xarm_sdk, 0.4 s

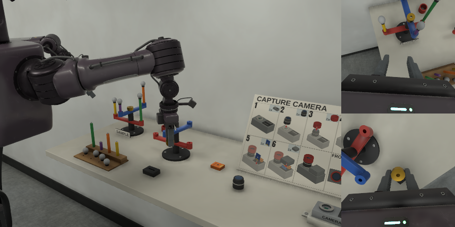R 494 -278 971, 0 0 -100, -65 -76 0, 30. L 544 221 1070, 50 -18 -85, -35 -94 0, 42. Base. Camera -416 -997 1483, 74 58 -33, 61 -79 -3
right.set_servo_cartesian([494.1, -278.1, 971.2, 180.0, 0.3, -40.5])
right.set_gripper_position(234)
left.set_servo_cartesian([543.8, 220.9, 1069.7, 180.0, -32.0, -20.3])
left.set_gripper_position(323)
base.move(0.0, 0.0, 0.0)

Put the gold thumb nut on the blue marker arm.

right.set_servo_cartesian([537.0, -251.4, 1020.3, 180.2, 0.1, -24.0])
right.set_gripper_position(0)
left.set_servo_cartesian([544.0, 220.9, 1069.7, 179.9, -32.0, -20.2])
base.move(0.0, 0.1, 0.0)
